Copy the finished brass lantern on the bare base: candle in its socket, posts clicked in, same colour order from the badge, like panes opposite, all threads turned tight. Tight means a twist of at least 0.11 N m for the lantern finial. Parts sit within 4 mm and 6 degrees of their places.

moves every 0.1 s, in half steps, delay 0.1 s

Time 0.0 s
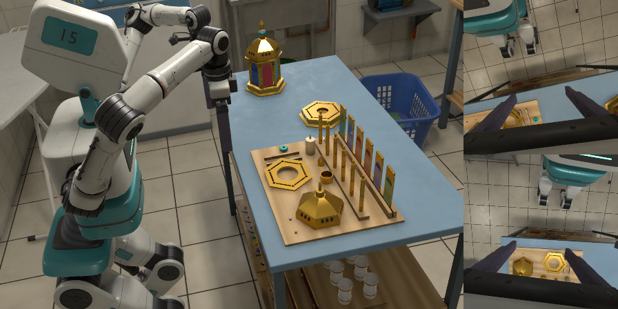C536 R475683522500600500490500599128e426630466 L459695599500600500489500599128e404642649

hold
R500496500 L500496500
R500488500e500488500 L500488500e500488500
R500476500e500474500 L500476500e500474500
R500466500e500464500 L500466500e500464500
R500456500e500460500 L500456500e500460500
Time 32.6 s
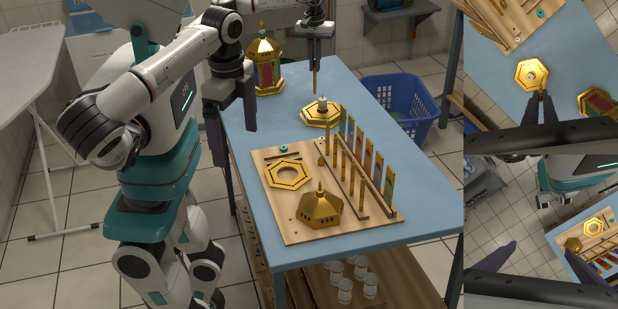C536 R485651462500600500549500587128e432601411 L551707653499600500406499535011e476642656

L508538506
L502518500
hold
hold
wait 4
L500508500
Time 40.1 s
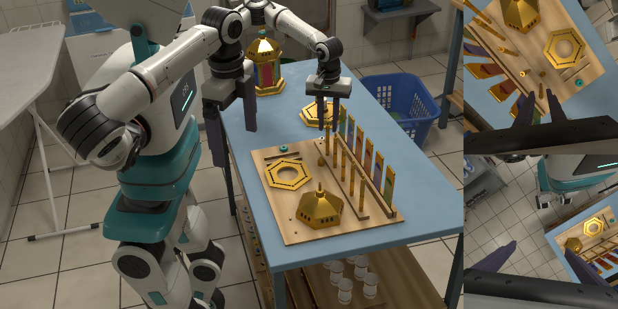C536 R485651462500600500549500587128e432601411 L551719573500600501406500533031e503636629

hold
L500502500
L500500500498500500470
hold
hold
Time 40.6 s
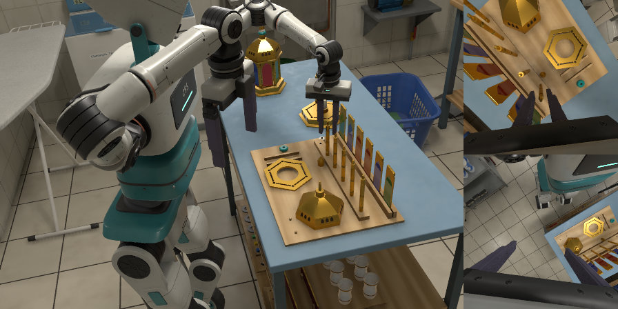C536 R485651462500600500549500587128e432601411 L551721573500600500406500533031e504637629

hold
hold
hold
hold
hold
L500486500
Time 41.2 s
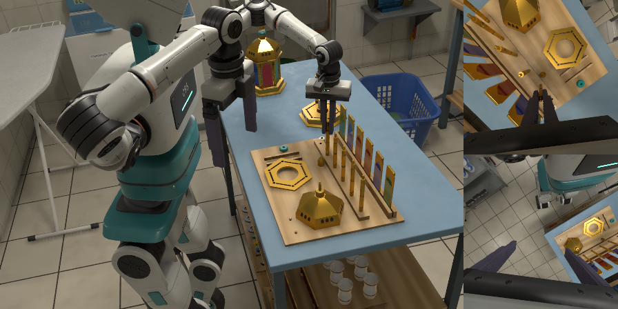C536 R485651462500600500549500587128e432601411 L551721573500600500406500533011e503637629

L500470502
L502448512
L507434530
L513442562
L518462590
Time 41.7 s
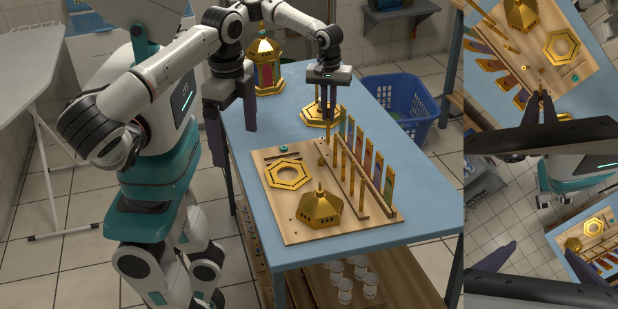C536 R485651462500600500549500587128e432601411 L552709578500600499406500533011e501634632

L520478604
L521486608e469502535
L520488606
L522488604
L522488606
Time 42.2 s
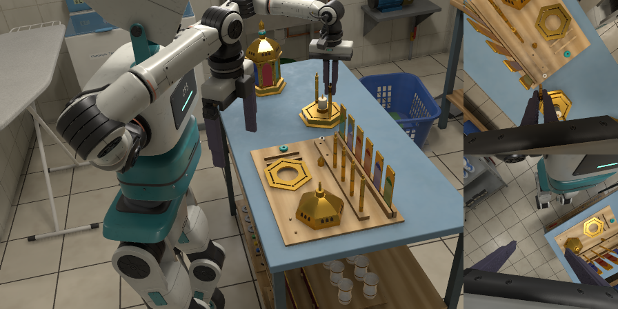C536 R485651462500600500549500587128e432601411 L558703607500600499406500533011e492634642

L522488606
L522488606
L522490606
L520500604e504500496
L520518598
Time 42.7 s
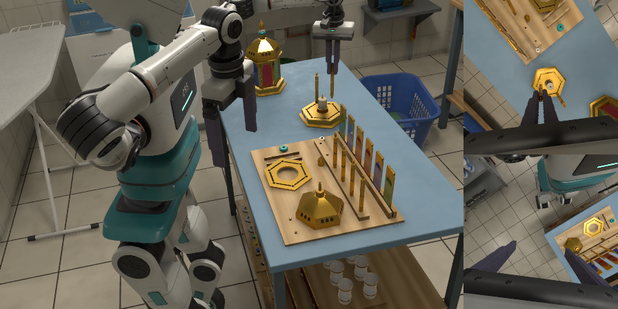C536 R485651462500600500549500587128e432601411 L564700636499600499406500533011e490637645

L516544572
L509566544
L506558520
L504538506
L502516498
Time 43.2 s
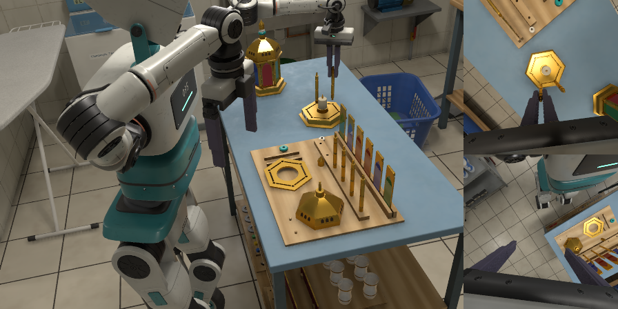C536 R485651462500600500549500587128e432601411 L567713651499600499406500533011e492641643

L500504498
hold
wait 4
L500506500
L500512500
L500516500
